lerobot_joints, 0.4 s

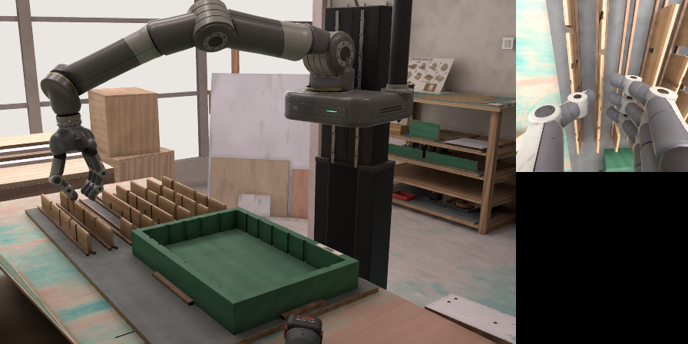R joints 8 75 -48 59 27 81 117, 661 -352 107, -7 2 -100, -98 20 7, 17, tips 0 -21 175, 30 19 178, 0 19 178, -30 19 178. Torso joints 867. Base. Camera 1335 906 502, -71 -66 -25, -68 73 0
{"j1.pos": 8.2, "j2.pos": 75.3, "j3.pos": -48.3, "j4.pos": 58.6, "j5.pos": 26.6, "j6.pos": 81.2, "j7.pos": 117.0, "grip.pos": 11, "thumb_x.pos": 0.0, "thumb_y.pos": -21.4, "thumb_z.pos": 175.4, "index_x.pos": 30.3, "index_y.pos": 18.6, "index_z.pos": 177.8, "middle_x.pos": 0.0, "middle_y.pos": 18.6, "middle_z.pos": 177.8, "ring_x.pos": -30.3, "ring_y.pos": 18.6, "ring_z.pos": 177.8, "t1.pos": 866.9, "forward.pos": 0.0, "left.pos": 0.0, "turn_left.pos": 0.0}

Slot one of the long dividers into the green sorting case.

{"j1.pos": 8.2, "j2.pos": 76.2, "j3.pos": -47.9, "j4.pos": 58.6, "j5.pos": 27.4, "j6.pos": 80.1, "j7.pos": 117.3, "grip.pos": 11, "thumb_x.pos": 0.0, "thumb_y.pos": -21.9, "thumb_z.pos": 175.6, "index_x.pos": 30.3, "index_y.pos": 19.0, "index_z.pos": 177.9, "middle_x.pos": 0.0, "middle_y.pos": 19.0, "middle_z.pos": 177.9, "ring_x.pos": -30.3, "ring_y.pos": 19.0, "ring_z.pos": 177.9, "t1.pos": 866.9, "forward.pos": 0.0, "left.pos": 0.0, "turn_left.pos": 0.0}
